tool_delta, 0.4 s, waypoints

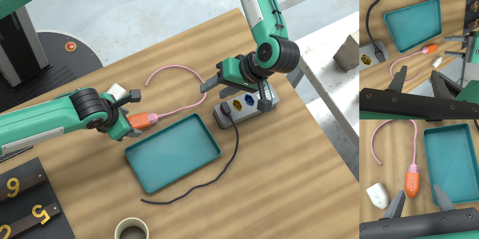R -62 1163 449, 41 89 19, 52 -5 -86, 60. L 144 1055 495, -54 84 -2, -84 -54 -2, 50. Camera 1249, 5 93 37, 100 -6 0

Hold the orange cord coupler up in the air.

R509480529494505524500 L516495508492498509500
